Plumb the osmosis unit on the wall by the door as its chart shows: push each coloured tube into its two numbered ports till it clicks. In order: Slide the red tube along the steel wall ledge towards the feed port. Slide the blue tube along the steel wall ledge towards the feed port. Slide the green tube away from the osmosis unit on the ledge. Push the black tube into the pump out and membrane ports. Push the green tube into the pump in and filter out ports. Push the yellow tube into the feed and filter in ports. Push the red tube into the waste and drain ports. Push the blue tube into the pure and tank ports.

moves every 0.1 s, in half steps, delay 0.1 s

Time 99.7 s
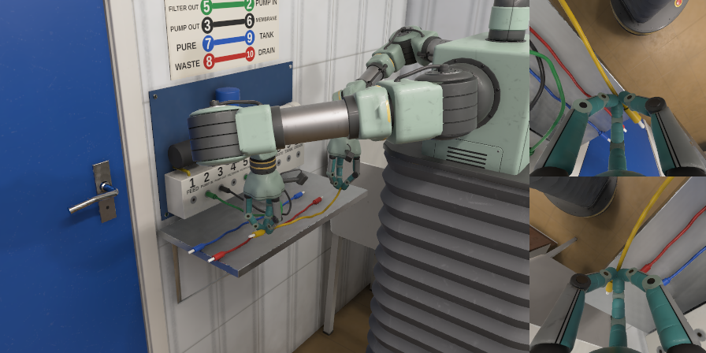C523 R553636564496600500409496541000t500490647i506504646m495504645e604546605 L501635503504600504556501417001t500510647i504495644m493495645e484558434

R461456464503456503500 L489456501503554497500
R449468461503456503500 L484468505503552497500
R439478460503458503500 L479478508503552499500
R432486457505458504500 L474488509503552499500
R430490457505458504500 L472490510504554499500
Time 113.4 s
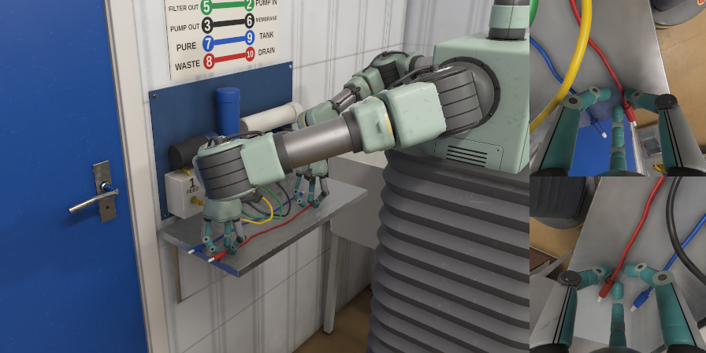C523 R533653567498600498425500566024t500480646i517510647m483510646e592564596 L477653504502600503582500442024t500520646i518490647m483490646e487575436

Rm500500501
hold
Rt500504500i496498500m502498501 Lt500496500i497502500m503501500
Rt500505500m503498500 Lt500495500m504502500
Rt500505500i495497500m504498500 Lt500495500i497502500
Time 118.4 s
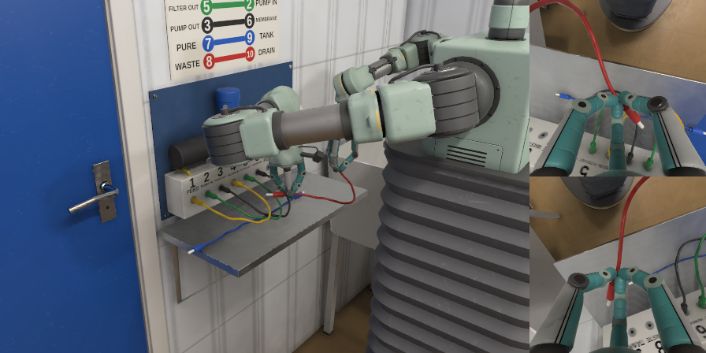C523 R554629577489598486401488494001t500489646i508504646m499506642e624552612 L520629537513598513492514401001t500511646i504495643m493495643e489570465

R508494561497462510500 L558494621511552499500
R496498564498460508500 L543498616511552499500
R486502565498460508500 L527500612511550499500
R477504566498460508500 L514504609511550499500
R473506565498460508500 L508506607511550499500
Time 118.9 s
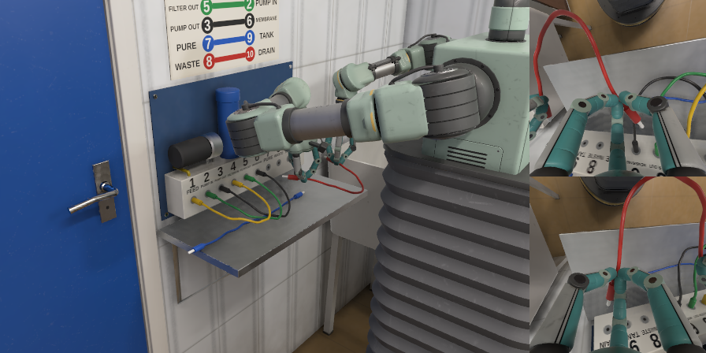C523 R553629590488597480408482467001t500489646i508504646m498505642e628556613 L529629563519597513457521412001t500511646i504495643m493495643e499574486

R471506566498460508500 L506506607510550501500
R469506566498462508500 L503506604510550501500
R465508562498466508500 L493508594510546501500
R463508556500472506500 L485508579510538501500
R466510542501478504500 L478510556508528501500
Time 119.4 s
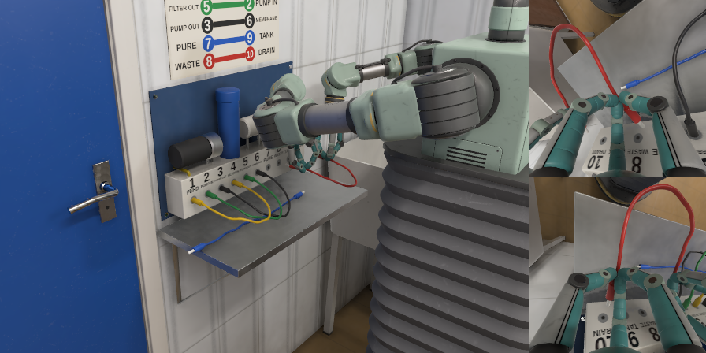C523 R548630602489596475418477447001t500489646i508504646m498505642e623560611 L529630581523597512433525430001t500511646i504495643m493495644e514574504

R472506529501486503500 L478508535506518502500
R481504513 L483504515
hold
hold
R501496498
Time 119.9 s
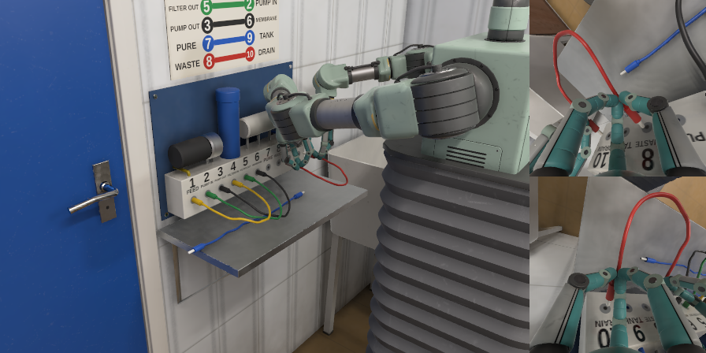C523 R543632607490596474423476441001t500489646i508504646m498506642e618562610 L526632588524596512426526438001t500511646i504495643m493495644e520573510

hold
L501496496500500500500
hold
hold
hold
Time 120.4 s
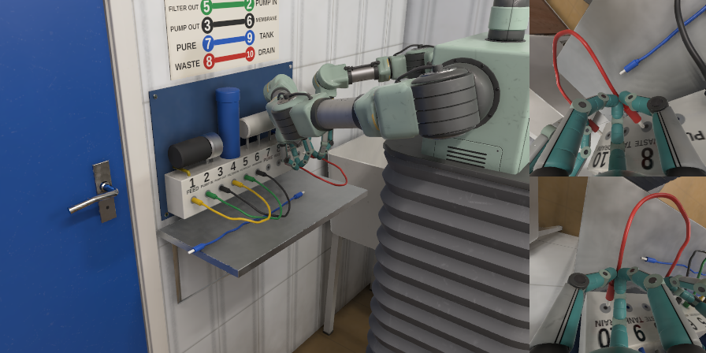C523 R543632608490596474423476441001t500489646i508504646m498506642e618562610 L526632588524596512426526438001t500511646i504495643m493495644e520573510

hold
hold
L501496492
R500496494 L501496490
L499496489
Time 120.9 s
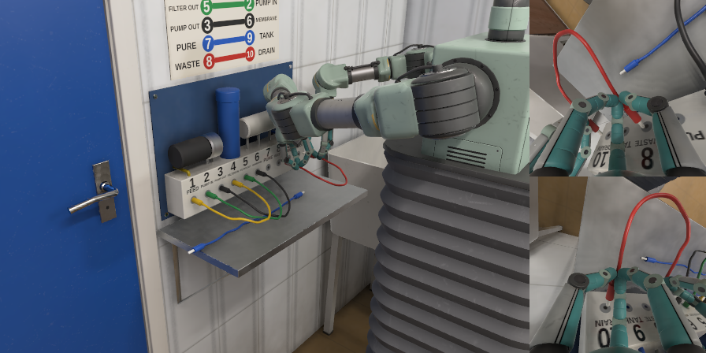C523 R543632607489596474423476441001t500489646i508504646m498506642e618562610 L526632588524596512426526438001t500511646i504495643m493495643e519573510

hold
hold
hold
R496498499499502502500 L501500498501502503500
R494502500499506502500 L500506500
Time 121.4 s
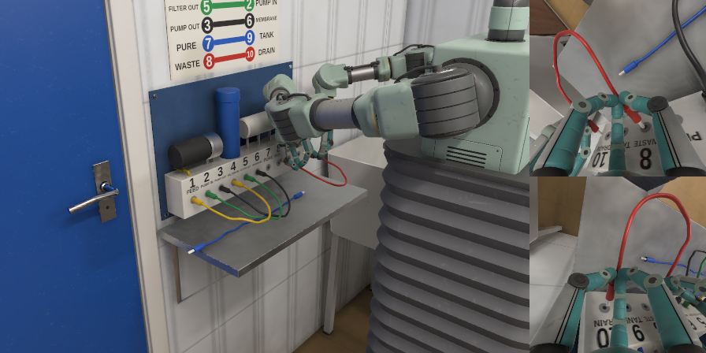C523 R543632607489596474423476441001t500489646i508504646m498506642e618562610 L526632587524596512426526438001t500511646i504495643m493495644e519573509

R487506502498510499500 L496512505503504505500
R484508505498512499500 L493514510
R479508506500510500500 L489512513503502503500
R479506508 L489508515
R481500508503502503500 L490500512505500506500
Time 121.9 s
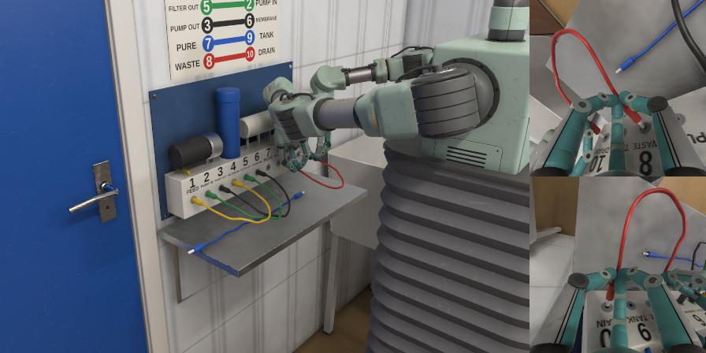C523 R539634609487596474419475446001t500489646i508504646m498506642e615563609 L524635590522597513424525440001t500511646i504495643m493495644e523573512

R487496508506502506500 L489492507506500508500
R492492506512500514500 L491488501512500516500
R497492501519500521500 L492488498518500523500
R500494500524500529500 L497492495523500528500
R501496498529502534500 L498498493528500532500
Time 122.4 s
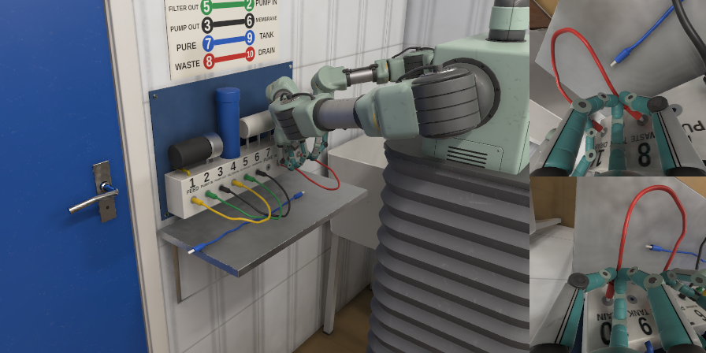C523 R538634610477596484422472444001t500489646i508504646m498505642e619563610 L523634592510597522421521442001t500511646i504495643m493495644e519574509

R501500496532500538500 L500500494529500534500
R501500496533500540500 L500502494531500535500
R501498496533500540500 L499502496533500536500
R499498496533500540500 L501502496534500538500
R499498496532500539500 L502504494534500538500
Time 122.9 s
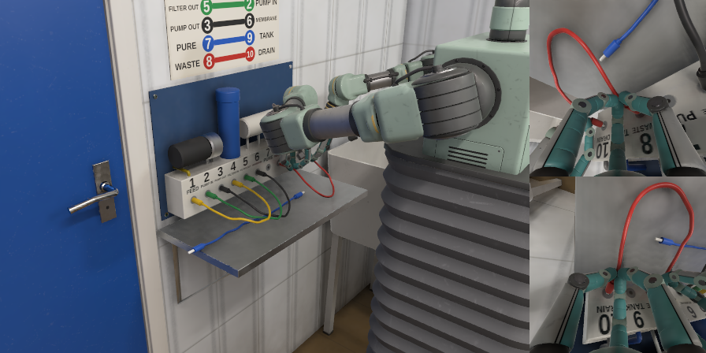C523 R538634610457590502429467438000t500489646i508504646m498505642e633567612 L522635592491592539418515445000t500511646i504495643m493496643e512580500

R500500494532500539500 L501502496534500538500
R499498497527500534500 L499500497530500532500
R496498501523500528500 L495500503525500527500
R489496507515500519500t500519489 L487498506517500518500
R486496512e501508498 L482498509
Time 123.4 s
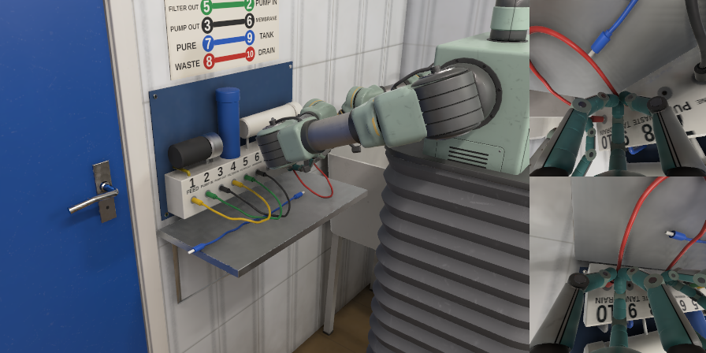C523 R538635610439578516436464432000t500490646i508504646m498505642e641573611 L522635592473579555415508448000t500511646i504495643m493497643e511586495

R482494517e487498500 L475496511
R479494519 L473494512
R479492519 L473494512
R480494517 L473494512
R485496514
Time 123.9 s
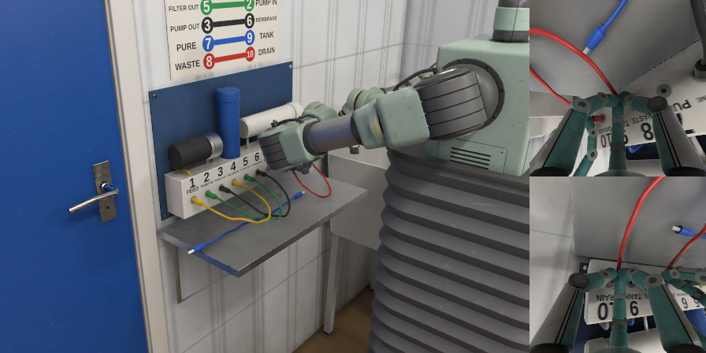C523 R536634612438577516437463432000t500490646i508504646m498505642e640573611 L521635593473578556415508448000t500510646i504495643m494497643e511586495

L478496510
hold
hold
R491494510 L484496503
R494494506 L489496501
R500496500 L497498495
